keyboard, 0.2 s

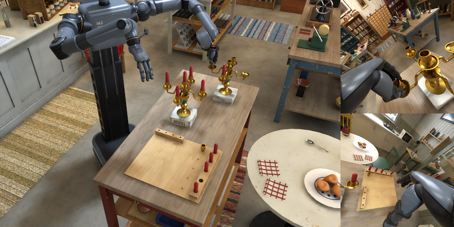R -128 782 1279, 0 100 0, 50 0 -87, 96, tips 17 -13 122, 29 106 123, 6 107 125, -18 107 121. L 267 963 1690, 6 100 -3, -49 0 -87, 20, tips 17 -27 124, 25 -62 126, 6 -63 125, -14 -43 56. Base. Camera 1205, 0 63 78, 100 0 0

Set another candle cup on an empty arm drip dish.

L> s1 i1 e22 l1 x1 thumb -1 0 0 middle 0 -2 0
